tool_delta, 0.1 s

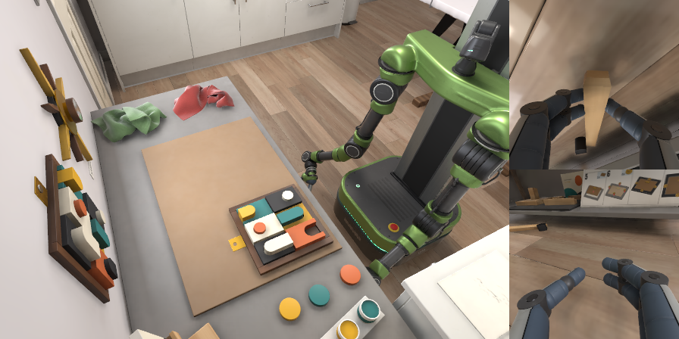R 225 1451 1075, -62 31 -72, -76 0 65, 22, tips 0 -20 145, 12 19 146, -12 19 146. L 338 1503 467, -41 91 0, -46 -20 -87, 20, tips 0 20 145, 12 -18 146, -12 -17 145. Base. Camera 1542, -1 76 65, 100 1 0

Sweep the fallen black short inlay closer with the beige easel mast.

R500500500500500500500t500500500i500500500m500500500 L501479489500501504485t500478491i500519493m500517493 B500500500
